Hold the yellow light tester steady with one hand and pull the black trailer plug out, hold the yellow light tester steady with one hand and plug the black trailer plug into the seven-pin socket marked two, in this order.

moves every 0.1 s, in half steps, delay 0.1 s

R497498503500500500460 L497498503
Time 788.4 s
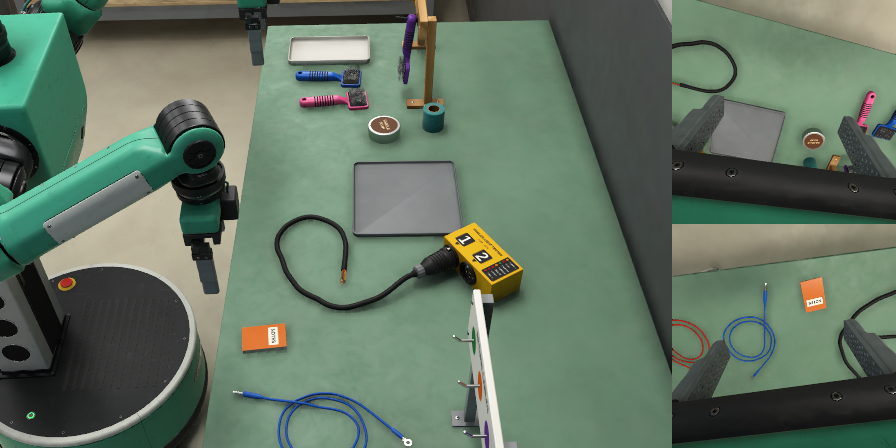C544 R446701439499600500496500600110e363673407 L454687559500600500495500600110e408647639

R502500506502504499460
R510502509504510500460
R517504515505516502481e523506504 L498498501
R520508518507520501500e531514502
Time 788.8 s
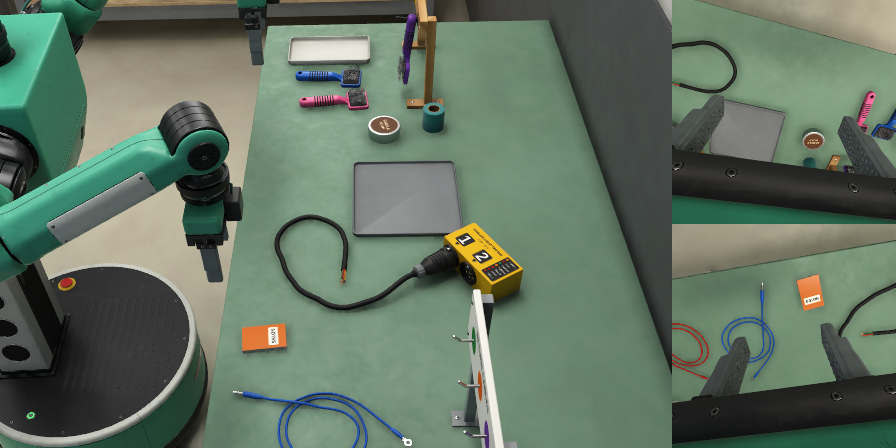C544 R448702441498600503503497600068e366673408 L454687559500600500495500600110e408647639

R525512520509526501500e529514503
R531512524511530500500e529504508
R535514529512532502500
R538514530513534501500
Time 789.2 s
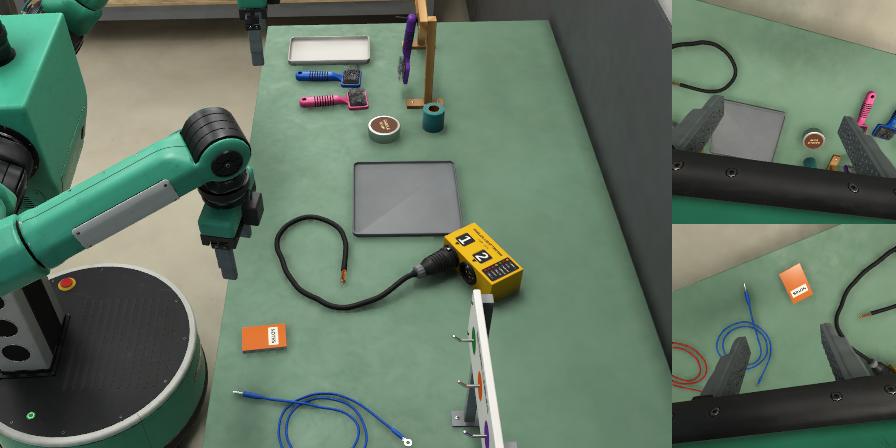C544 R457706446498599512528489595068e372674409 L454687559500600500495500600110e408647639

R540514529513536501500 L500502500498496501500
R537514528513534501500e533510508 L507508495494490502500
R537514528513534501500e532510509 L511512491493486505500
R539516527513536501500e528504510 L514516488491482506500
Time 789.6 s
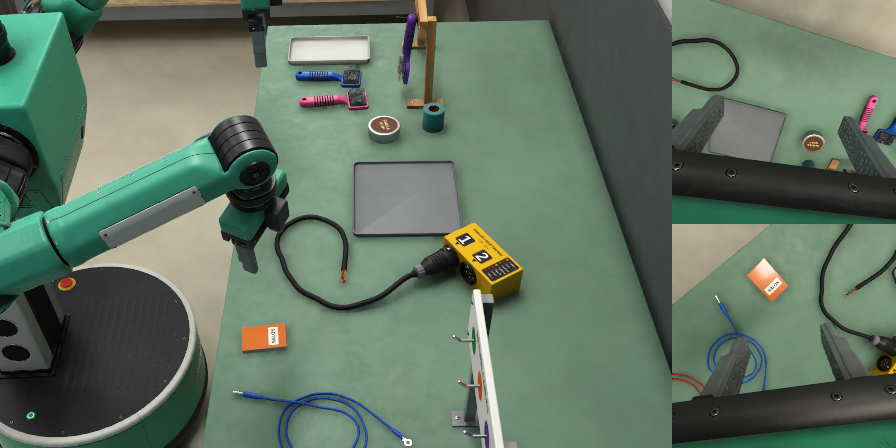C544 R465710452501598521553481583068e378675411 L457689557497600496487504599110e409648639

R539514527512534502500 L515518483490478506500
R537512528512534502500 L518520482488474507500
R537514528513534501500 L522524480488470507500
R539514527513534501500e526518507 L523526478489470509500
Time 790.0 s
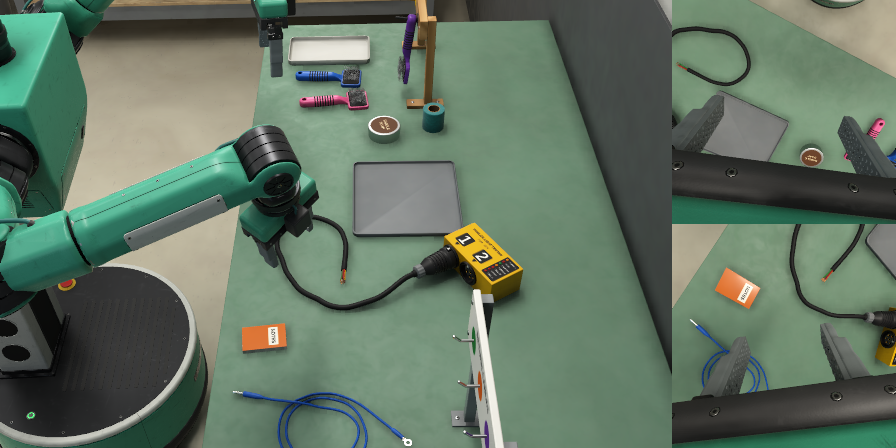C544 R473713457505596529571476567068e383675414 L461693553494599488469510595110e412652637

R539514527513534501500 L521524478489470509500
R539514527513536501500 L523524478486470508500
R539512527511534500500 L522522480486472508500
R539512527511534500500 L522522480486470508500e514518492
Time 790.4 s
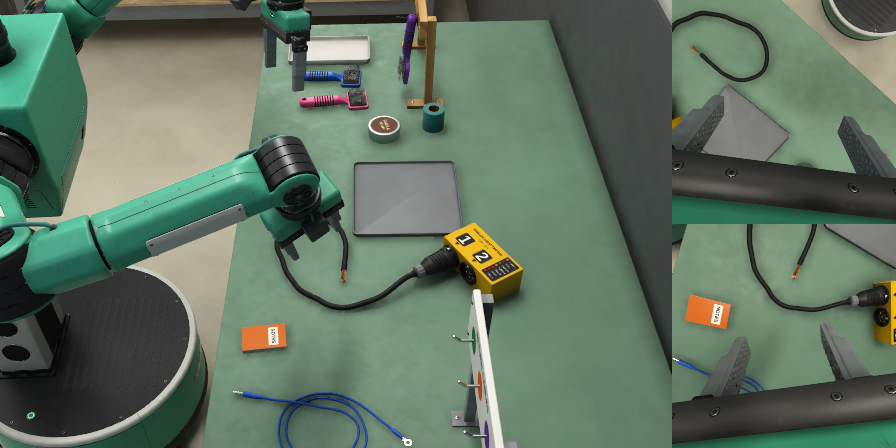C544 R483717464513593535587472541068e387677415 L467700547491596475446516582110e416656636

R541514526513534501500 L524522479486470508500
R538514525513534501500 L524522479488472507500
R538514525513534501500 L523522478489470509500
R540512525513536501500 L523522478486470508500
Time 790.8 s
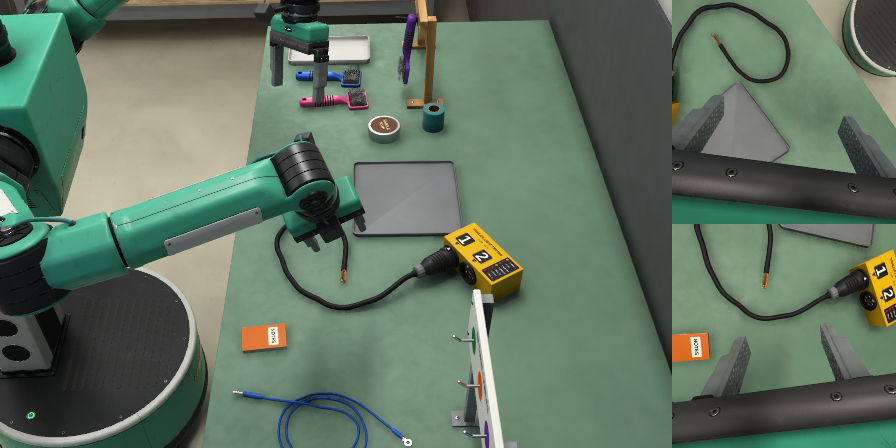C544 R491720468521590539594471517068e392678418 L472704543491594466429519568110e418660635

R541512526512536502500e525496518 L526524479486470508500
R541512526512534502500e523494519 L527524481488470507500
R538512525513534501500e523496519 L524522479488472507500
R538514524513534501500 L524520479486472508500
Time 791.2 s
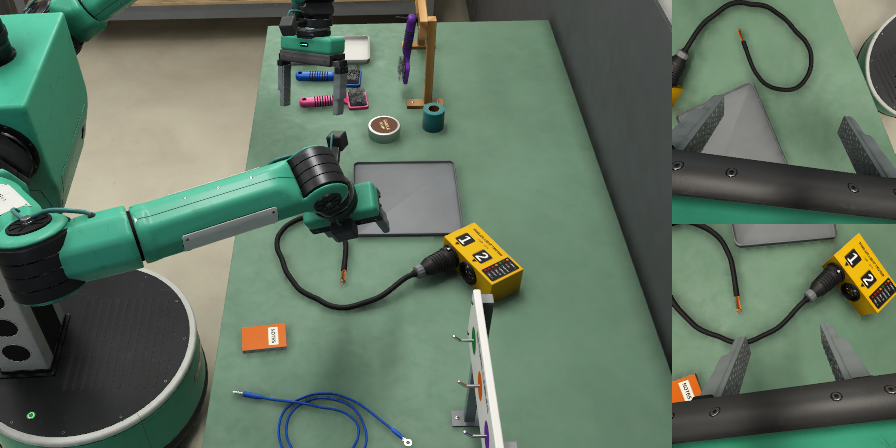C544 R501724474530586541596473489068e396677421 L479710538495589455415519549110e421664634

R540514525511534500500 L526522479486470508500
R540514525511534500500 L527522481486470508500
R540514525513534501500e528514517 L527522481487470510500e511516489
R540514525513534501500e531516518 L527522481489470509500
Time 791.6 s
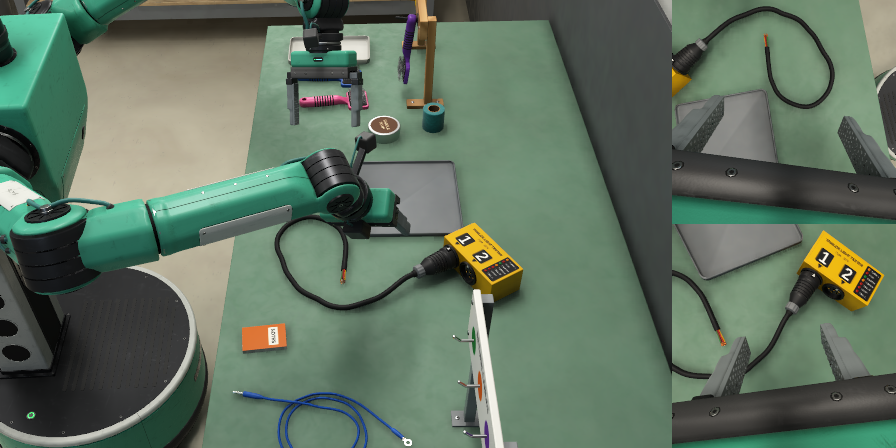C544 R510727479539583539589476462068e401678425 L485715533500584446405517526110e423668634

R539518521512534502500 L526522479488470507500
R537518522512534502500 L524522479488470507500
R536520524514534503500 L525522481486470508500
R534522521514532503500 L527520481486472508500
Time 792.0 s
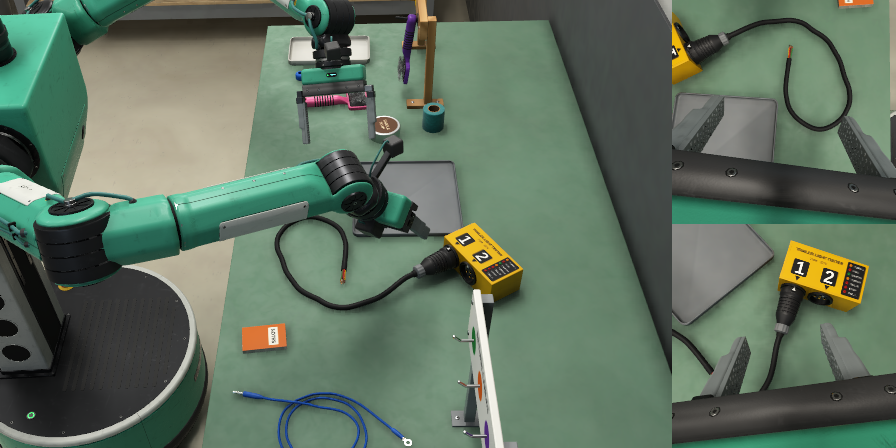C544 R520733484548580536575484435068e406678430 L492721528509578438401511500110e425671632

R534526521512530504500e531518524 L527522481488472507500
R534530521512530504500e534524525 L527522481488470507500
R531536518513530505500 L525518481488472507500
R526538517513526505500 L522516485490476506500
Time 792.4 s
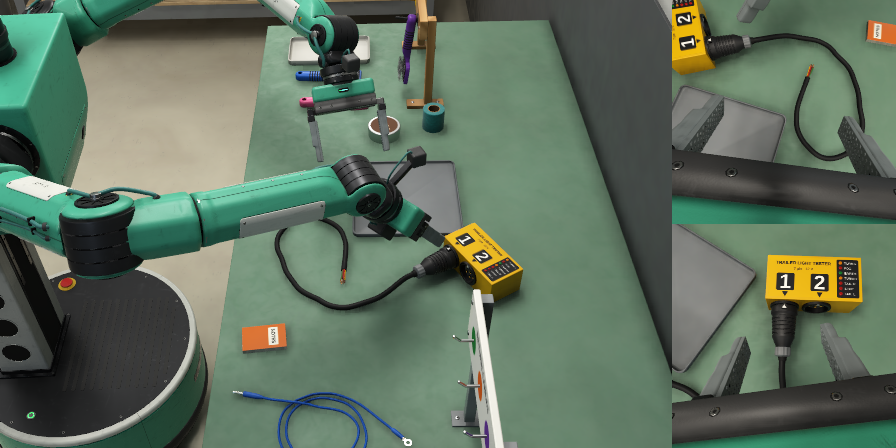C544 R528741488552579532559494419068e412681435 L498726523518573434403504478110e426673629

R519532514510520504500 L517512489491480506500
R510524509508512503500 L514512492493484503500
R504514505505508502500 L507506495494490502500
L501502497498496501500
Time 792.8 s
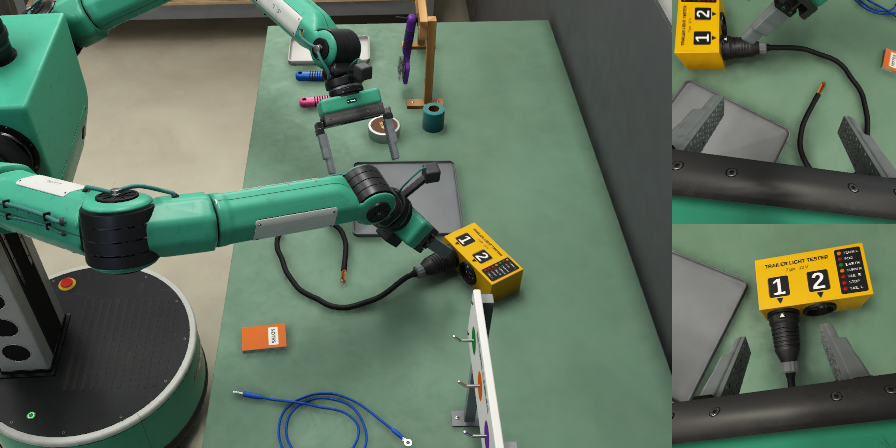C544 R530746489553579532551500414068e416683438 L501728521522571433405500468110e427675627

L498498501
hold
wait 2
L497496503
R496494502 L495496504
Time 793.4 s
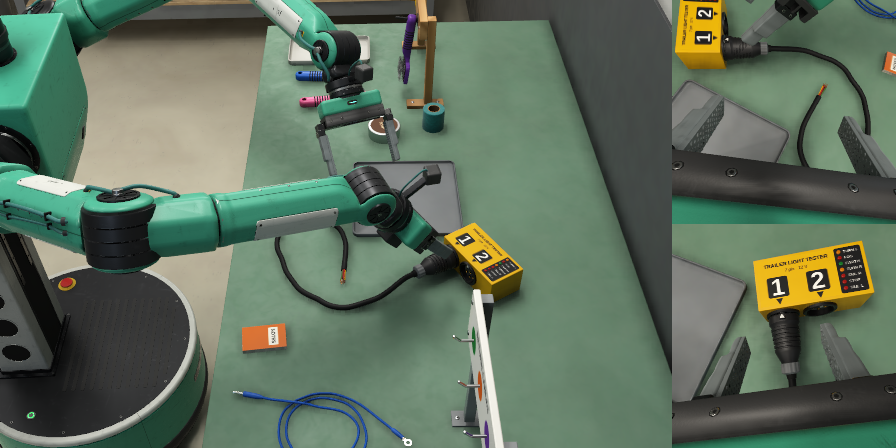C544 R530746489553579532551500414068e416683438 L501728521523571433405500468110e427674627

R494494502
hold
hold
R499500503
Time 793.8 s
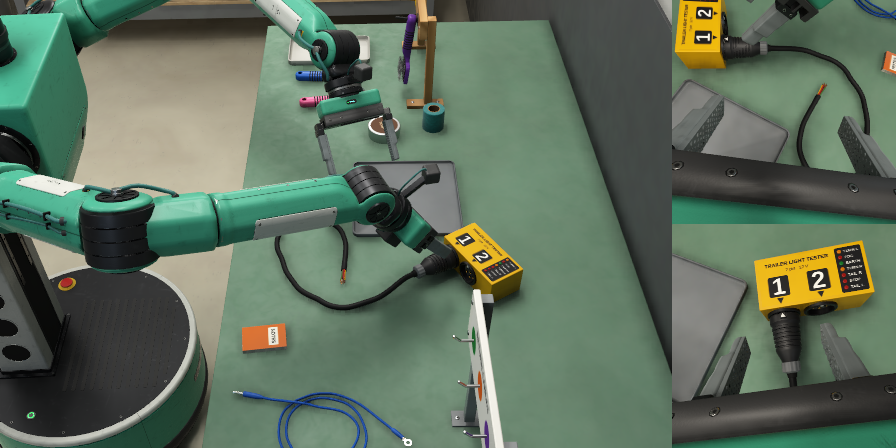C544 R530745489553579532551500414068e416683438 L501728521523571433405500468110e427674627

R496508502497500503500
R491520499494500507500e511516506
R483540496491500515500e516526508
R477560492488502522478
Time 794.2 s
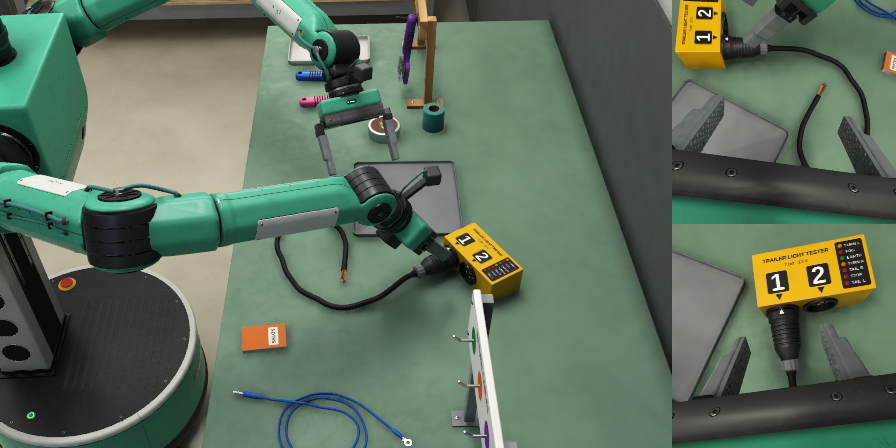C544 R528751489548583528551500414068e417685439 L501728521523571433405500468110e427674627

R478568494488502522500
R481570497490500517500
R488554498493500509500
R494534500
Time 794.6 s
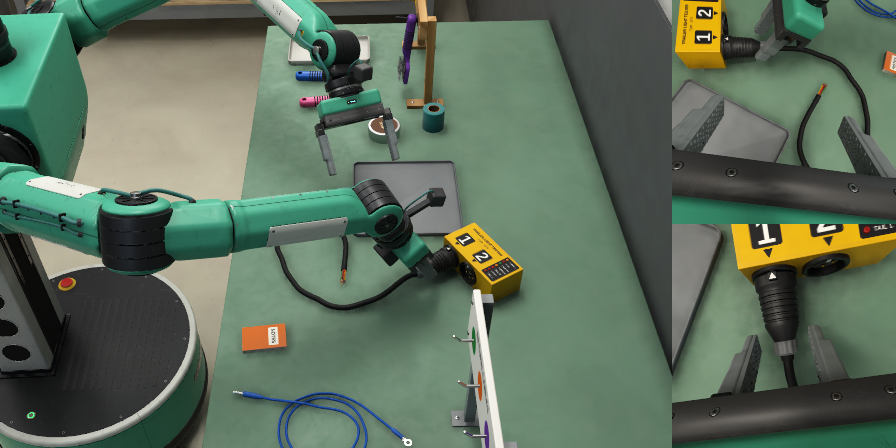C544 R525765487537590521551500414046e421689442 L501728521523571433405500468110e427674627

R497514499
hold
hold
R497496503500500500460
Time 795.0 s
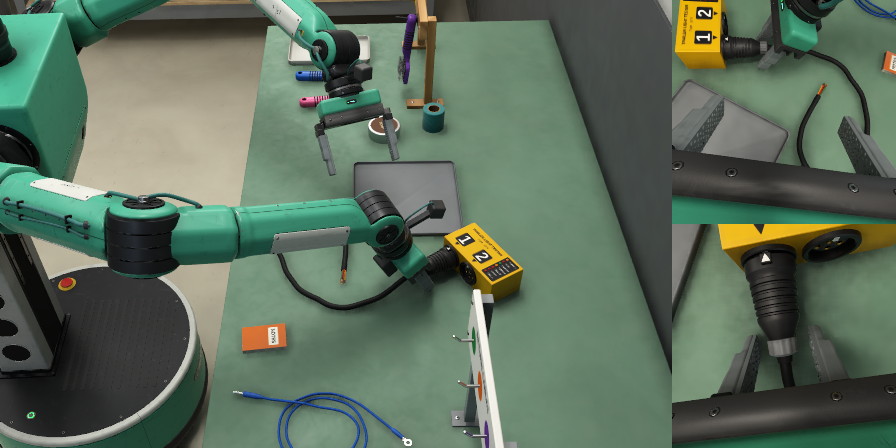C544 R525768487537591521551500414046e421690442 L501728521523571433405500468110e427674627

R497496503500500500460
R498496501500500500464
R498496501
hold
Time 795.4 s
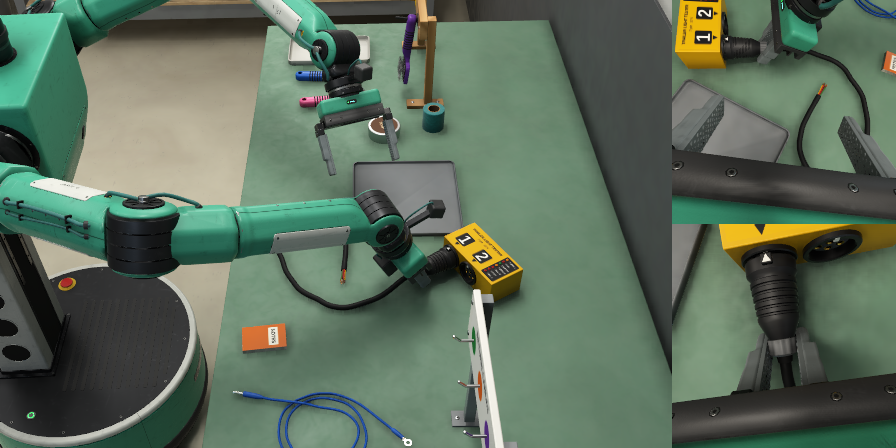C544 R525768487537591521551500414023e421690442 L501728521523571433405500468110e427674627

hold
R490496502500502500500
R482498503e497504493
R470498506500504500500e491508482
R457498507500506500500e482508473
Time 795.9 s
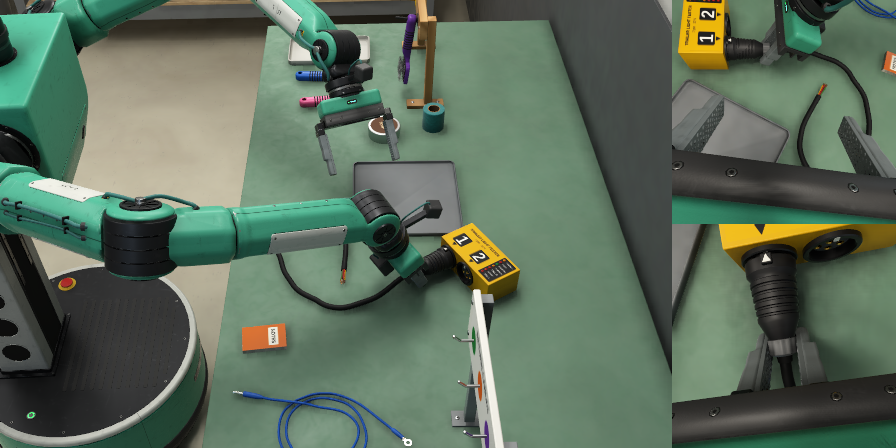C544 R522768488537590520549500413023e419690440 L501728521523571433405500468110e427674627

R445496507500508500500e477498470
R437498509501508502500e472496468
R431498511501508502500e470504465
R429498512500508500500e471504466 L498498501
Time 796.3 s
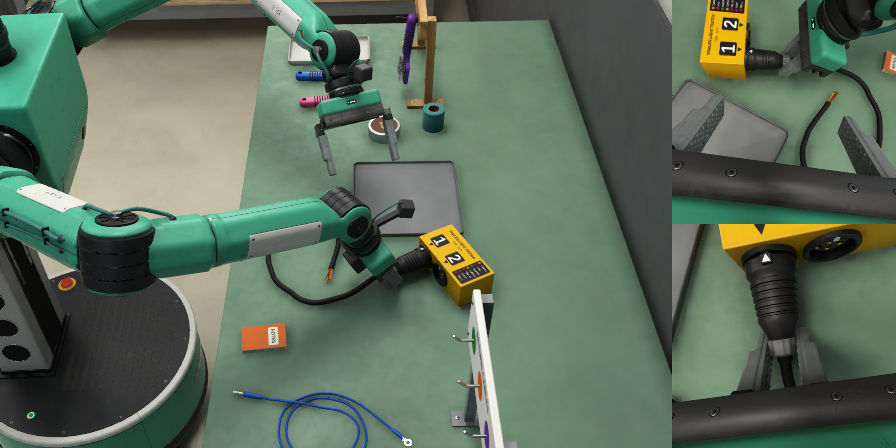C544 R507768489539590518542500409023e412689431 L501728522523571433405500468110e427674627

R428498510500508500500e469506465 L500504494
R430498509500508500500e473510470 L501510487
R430498509501510502500 L503520475
R433498510501508502500 L506528467
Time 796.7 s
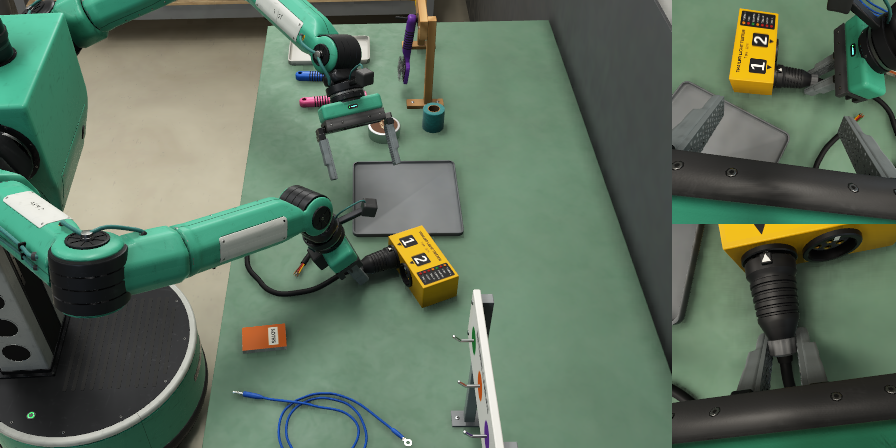C544 R492767490540590515535500406023e405689424 L502732517523571433405500468110e428676624

R443498508501506502500 L508532462
R455498507501506502500 L508536462
R466498507 L508540460
R476498505501502502500 L508542460
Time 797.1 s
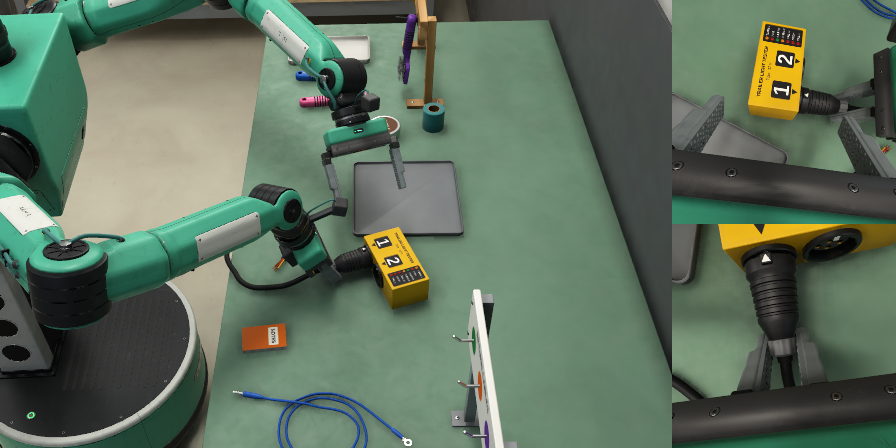C544 R484767491541590513532500405023e400689420 L504739509522571433405500468110e430684615

Re498510494 L508546462500502500500
L507544465
L505536474
L503522486
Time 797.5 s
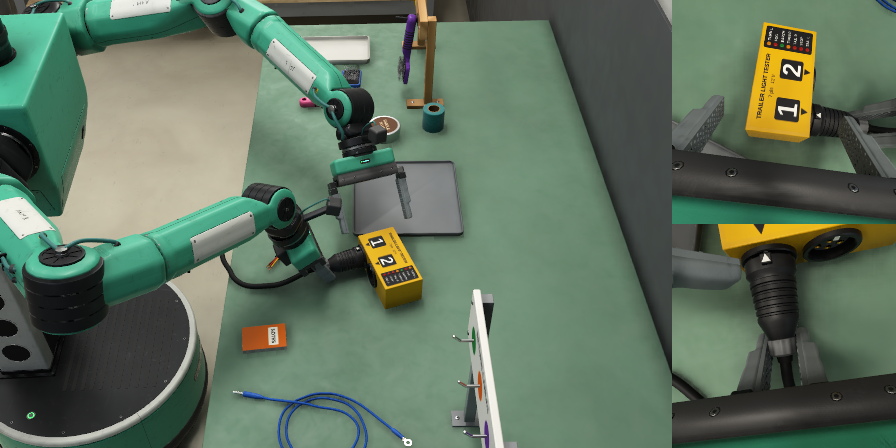C544 R483767492540591513531500405023e400690419 L506749501521571433405500469110e431693606

hold
L497500499
hold
hold
L502500495500498500480
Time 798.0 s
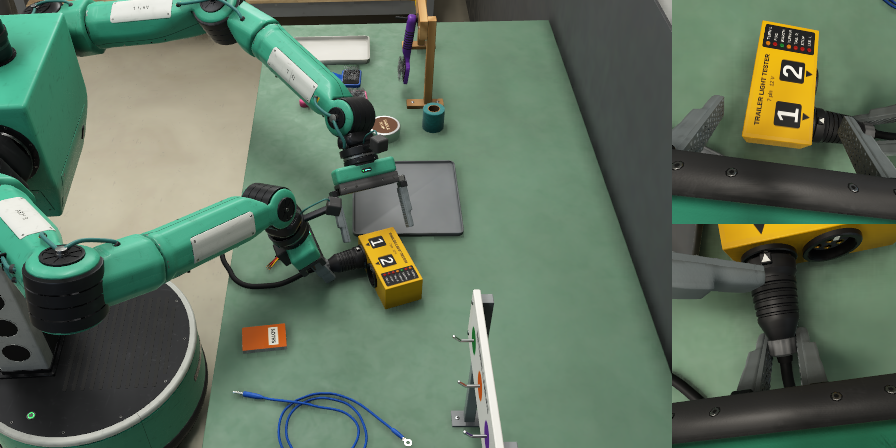C544 R483767492540591513531500405023e400690419 L507750500522571433405500469110e432694605

L507504484
L509516470499498498500
L511524463499496498500
L509524470
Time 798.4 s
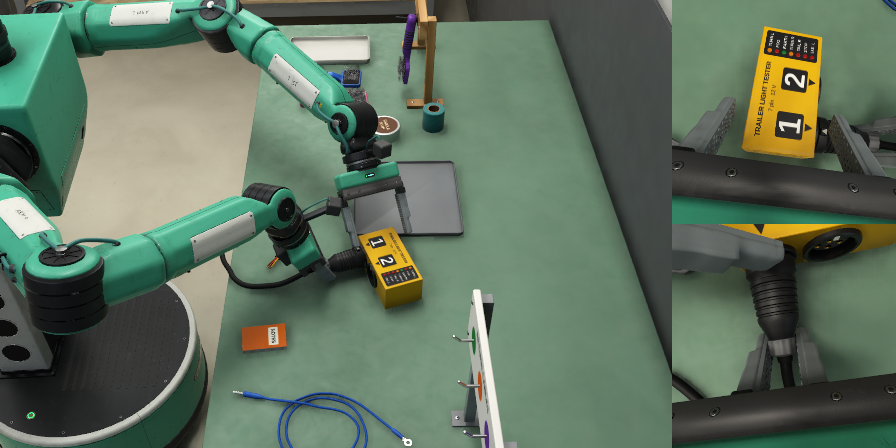C544 R483767492540591513531500405023e400690419 L509753495523571433405500468090e431700596

L504516483
L500506494
hold
hold
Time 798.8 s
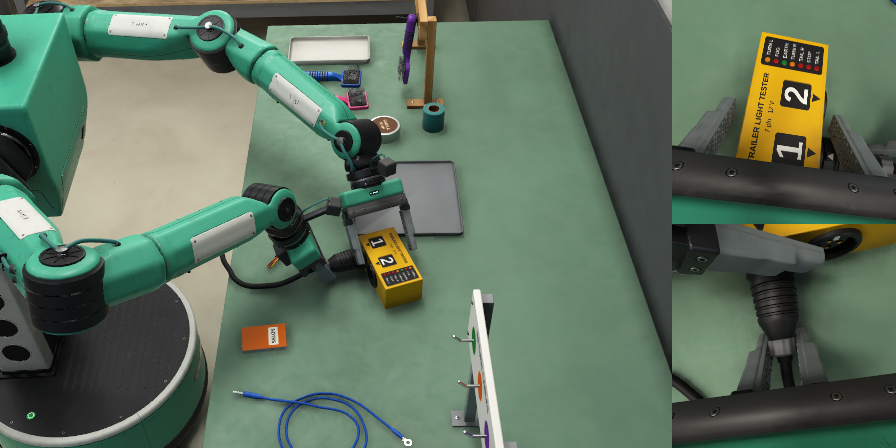C544 R483767492540591513531500405023e400690419 L510756492524571433406500467090e430703592

L499498503500500500460
L499498503500500500460
L496496502500500500460
L497496503500500500490
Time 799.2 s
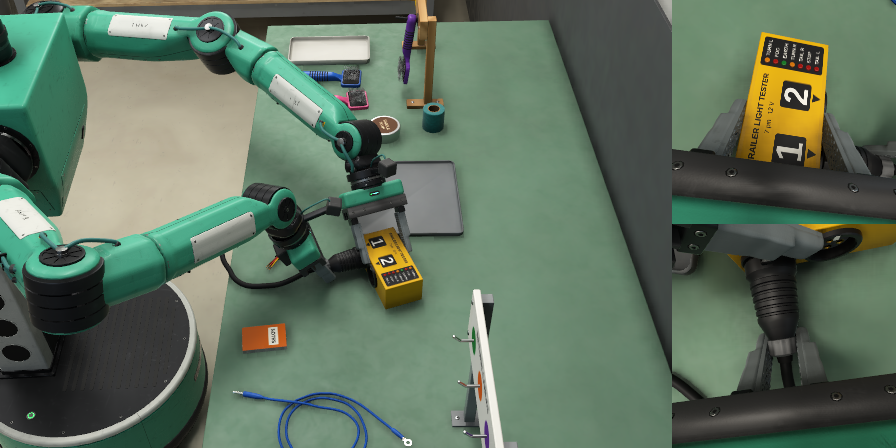C544 R483767492540591513531500405023e400690419 L511756492523571433406500467070e430703592

L497496503500500500490
L497496503500500500490
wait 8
R489500500 L500498506499500498500
R483500496 L505502507500502496500
R481502490500496500500 L510502509
R479502487 L516502513501500493500
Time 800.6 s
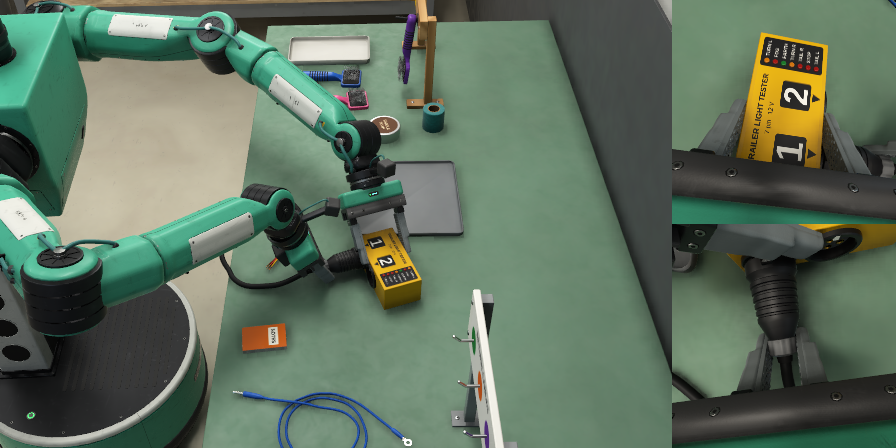C544 R482767491541590514532500405023e399691418 L510756491523570433405500468070e430704592

R478502498499502503500 L517504515503500492500
R476502510499508503500
R479502502500502504500
R485502489500492504500
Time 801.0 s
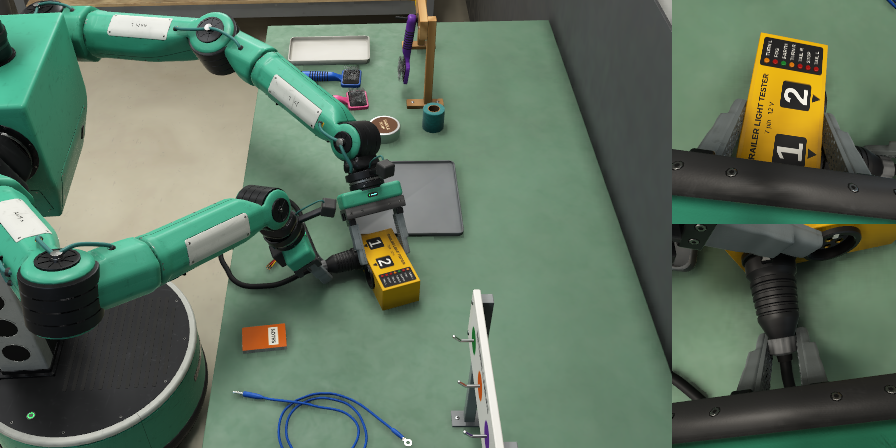C544 R481767491542590513530500405023e398691418 L509756491522571433405500469070e430704591

R481504495498498505500
R477504507498508505500 L521502515
R481502501499502503500
R485502489499492503500
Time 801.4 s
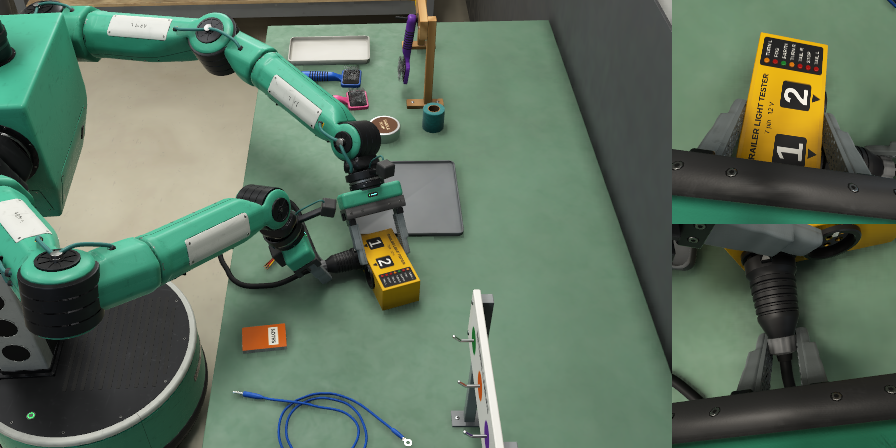C544 R481767491542590514531500405023e398691418 L510756491522571433405500469070e430704591

R481502495500498504500
R478502509500506504500 L519502516
R481502501500500504500e498494501
R485502489500492504500
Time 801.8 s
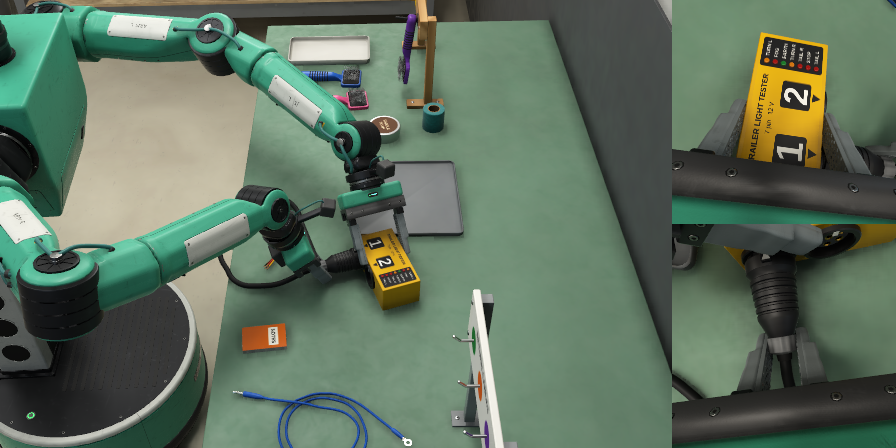C544 R481767491542590514531500405023e398691418 L510756491522571433405500469070e430704591

R481502495499498503500
R478504509499508503500
R481502501498502505500
R485502489498492505500
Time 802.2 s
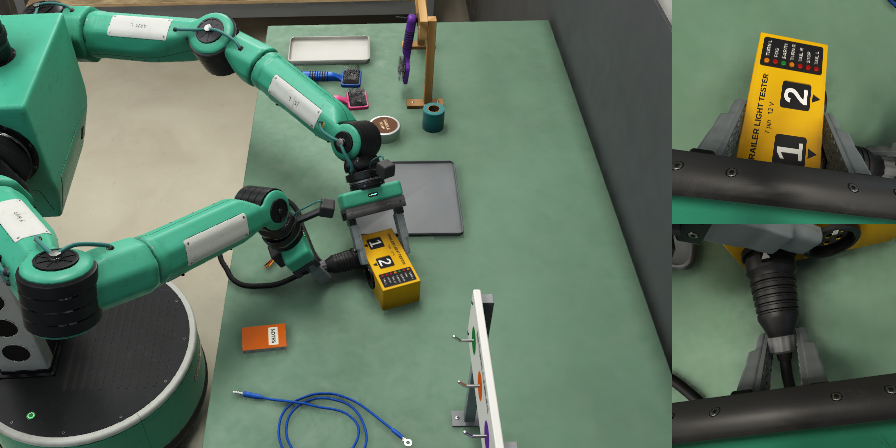C544 R481767491542590513530500405023e398690418 L510756491522571433405500469070e430704591

R483502496500498504500
R480504508499508503500
R481502501497502503500
R485502489498492505500
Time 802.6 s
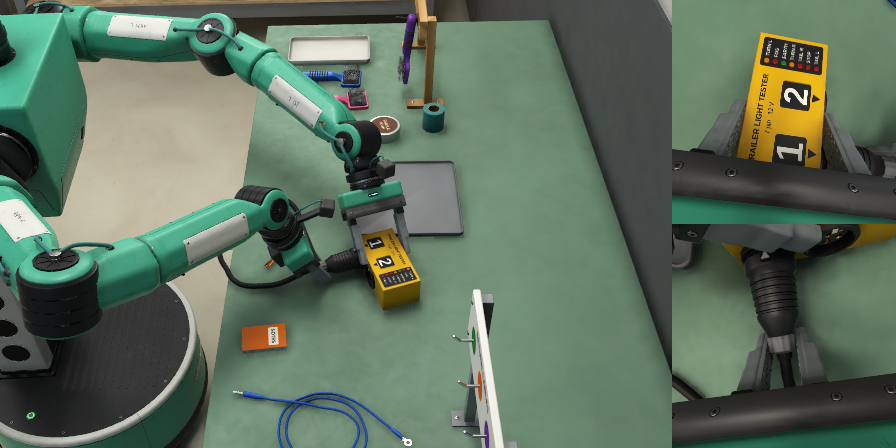C544 R481767491542590513530499405023e398691418 L510756491522571433405500469070e430704591

R483502494500498504500
R479502506499506503500
R481502501499500503500
R485502489500492504500
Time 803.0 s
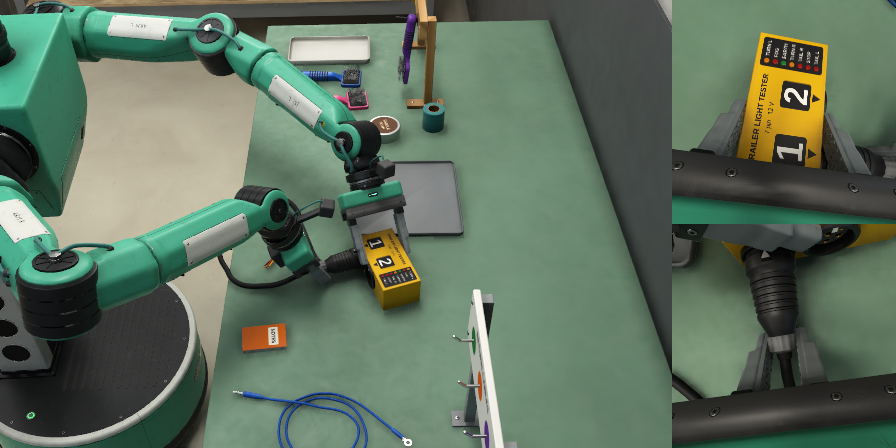C544 R481767491542590514532500405023e398691418 L510756491522571433405500469070e430704591

R483502496500498504500
R480502508499508503500
R483502500499502503500
R487502488500492504500e491498495
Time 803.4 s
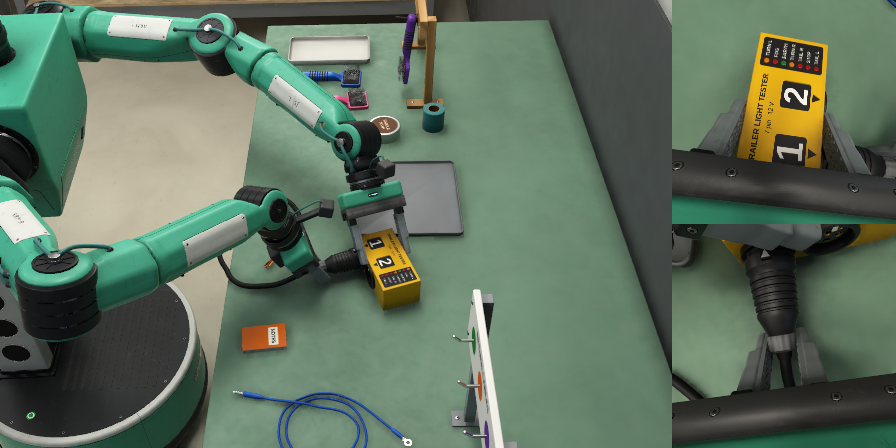C544 R480767491542590514531500405023e398691417 L510756491523571433405500468070e430704591

R483502496500498504500e498496501
R480502508499508503500
R481502501499502503500
R487502488498492505500
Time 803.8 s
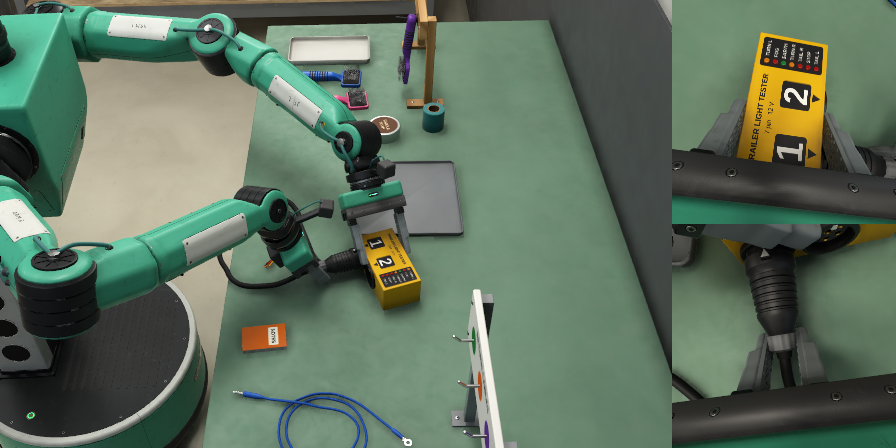C544 R480767491542590514531500405023e398690418 L510756491522571433405500469070e430704591

R483502496500498504500
R480502508499508503500
R483502500499502503500
R487502488500492504500
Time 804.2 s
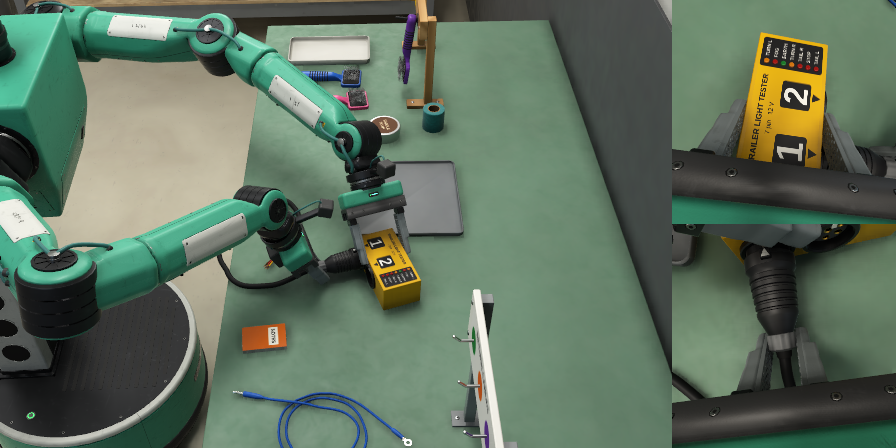C544 R480767491542590513530500405023e398690417 L510756491522571433405500469070e430704591

R483502496500498504500
R480502508499506503500
R486502502499500503500
R489502489499492503500
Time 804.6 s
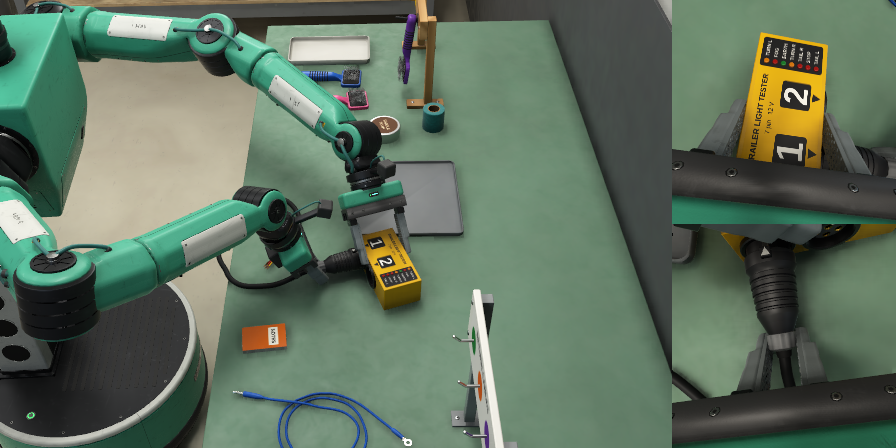C544 R480768490541590514532500405023e397691417 L510756491523571433405500468070e430704591

R485500495499500503500
R484500509499508503500
R495496504498502501500e507492508
R503496490500492500500
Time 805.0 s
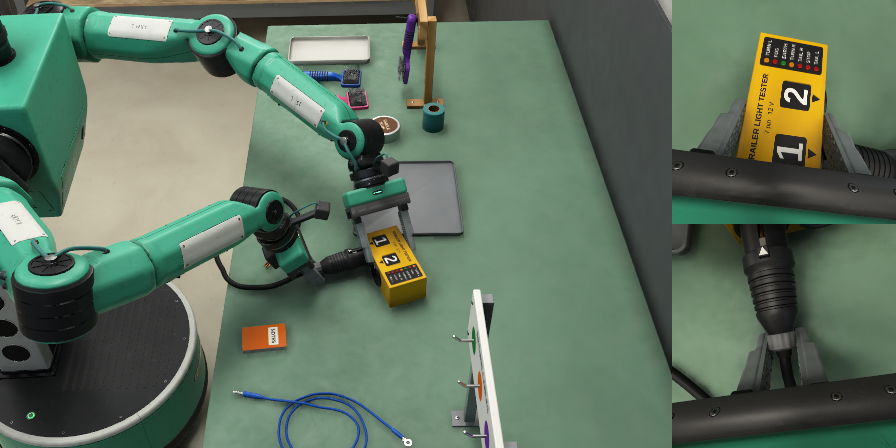C544 R478768490540591513531500405023e397690417 L512756492525570433405502468070e430704591

R499498498500498500500
R495500513500508500500
R498498505500502500500 L497504503
R503498490500492500500
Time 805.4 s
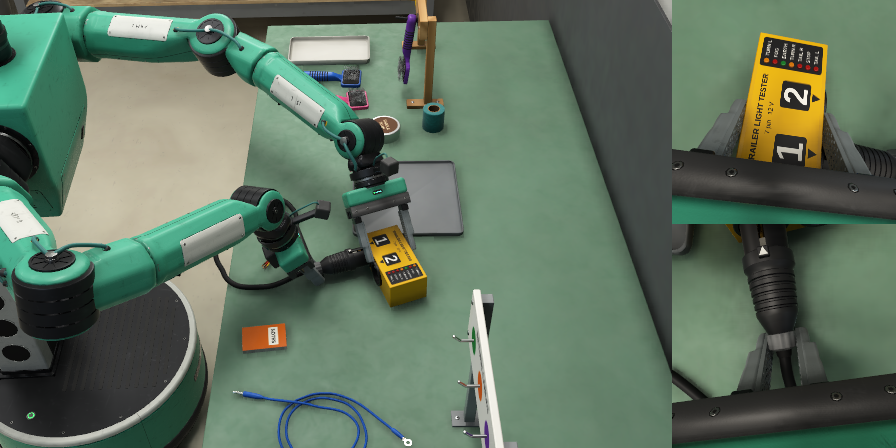C544 R478768490540591512530500405023e397690417 L512756493525570433405503468070e430704591

R498498496499498498500
R494498511499508498500 L496504502
R498498505500502500500
R503498490500492500500
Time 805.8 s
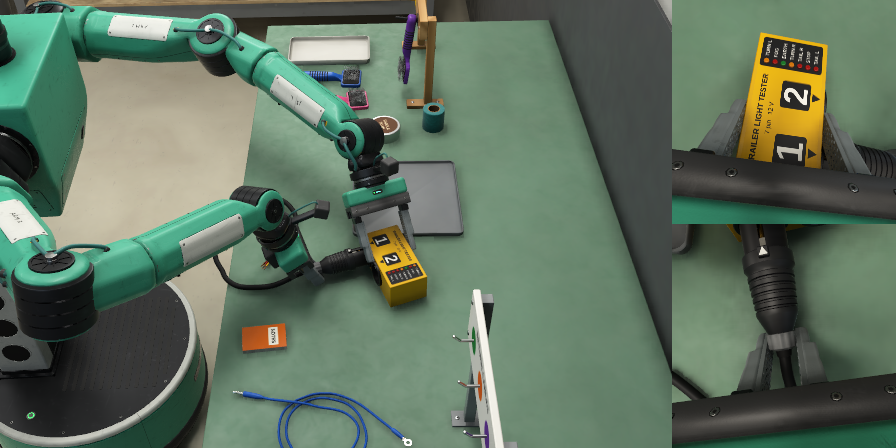C544 R478768490540591512530499405023e397690417 L512756493525570433405503468070e430704591

R499498498502498499500
R495498513502508499500
R498496505500502500500
R502496488499492498500e495498498
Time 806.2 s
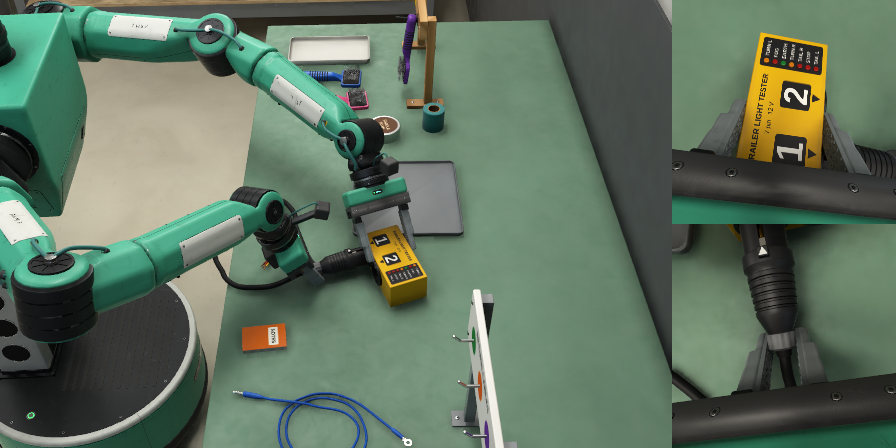C544 R478768490540591513530500405023e397691417 L512756493525570433405503468070e430704591

R498498496499498498500
R493498514500508500500
R495498513
R499496498500498500500
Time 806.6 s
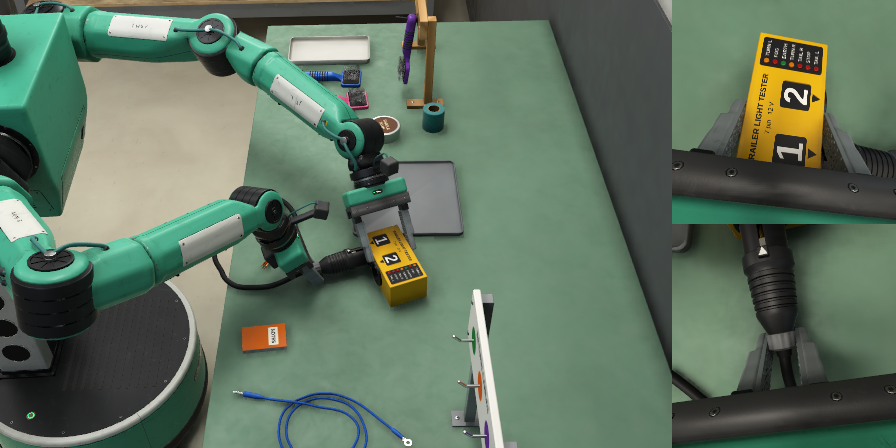C544 R477768491540591512529500404023e397690417 L512756493525570433405503468070e430704591

R501498493500496500500
hold
hold
hold
R486496497
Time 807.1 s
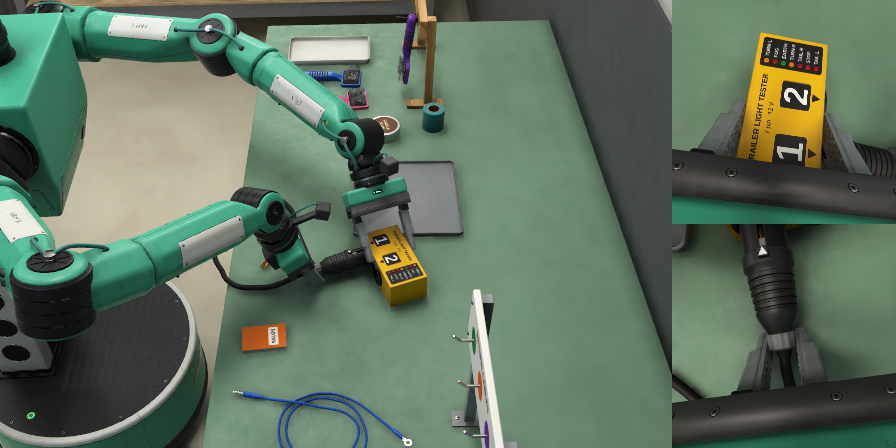C544 R478768490540591513531500405023e397690417 L512756493525570433405503468070e430704592

R475494493500498500500e479518480 L494504500
R471492482e469532472 L491504499500500500500
R473494470501498502500e465524473 L488504498499500503500
R488496460501498502500 L486504497500500504500
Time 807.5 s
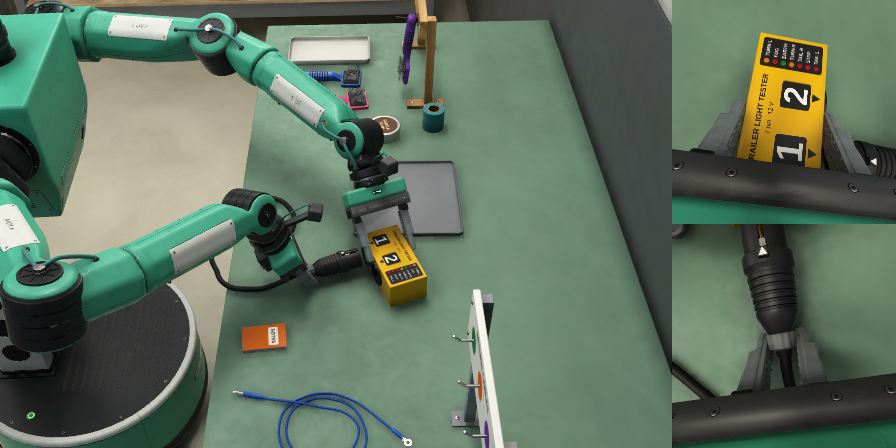C544 R472767486539591514532500405023e390694412 L512756492524570433406501467070e430704592

R504496457 L488502498499500503500
R516496461 L492502501
R522496469
R522496485
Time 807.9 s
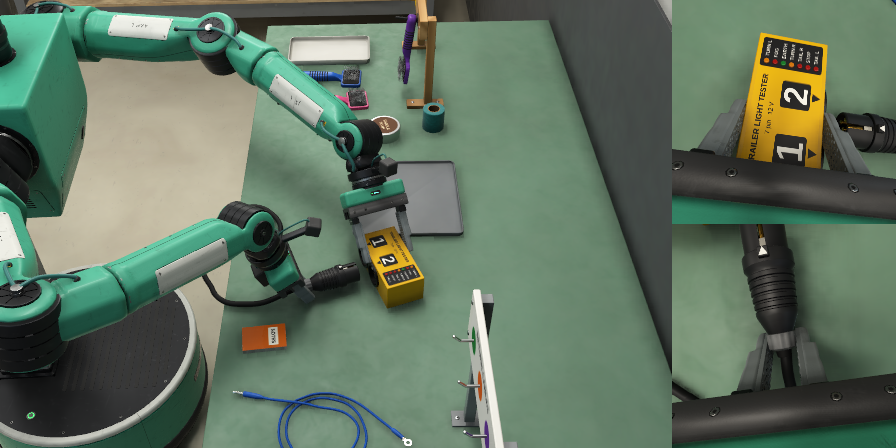C544 R475767477538591514532501405023e387696409 L511756492524570433406500467070e430704592

R519496499
R510498504
hold
hold
